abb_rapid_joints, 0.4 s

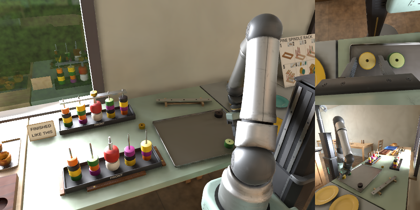R joints 123 33 3 118 -19 57 -16, -188 -274 27, 0 50 -87, 100 0 0, 55. Torso joints 470. Base. Camera 467 358 718, -31 -79 -53, -93 36 1
MoveAbsJ [123.1,33.3,2.8,117.8,-19.4,57.0,-15.7], vmax, fine, tool0;
g_MoveTo 55.3;
Set_torso [469.9];
Set_base [0.0,0.0,0.0];

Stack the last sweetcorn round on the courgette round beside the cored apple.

MoveAbsJ [123.0,33.3,2.8,117.8,-19.4,57.0,-15.7], vmax, fine, tool0;
g_MoveTo 39.9;
